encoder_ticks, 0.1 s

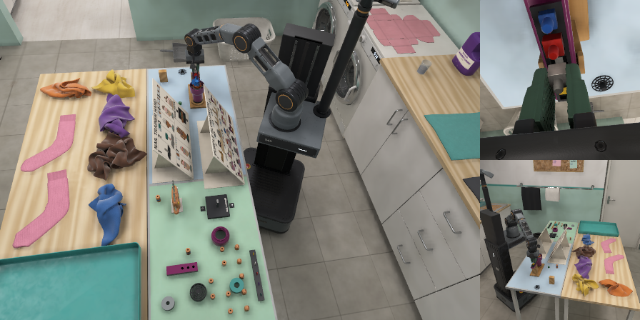R joints 110 52 70 0 58 45, -135 -542 156, -1 -1 -100, 43 -90 0, 15. Torso joints 558. Base. Camera 1162 9 1347, -56 -10 -83, -28 96 7
3297,2636,2841,2044,2708,2557,15,558,0,0,2048

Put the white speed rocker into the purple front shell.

3297,2640,2841,2044,2704,2557,8,558,0,0,2048
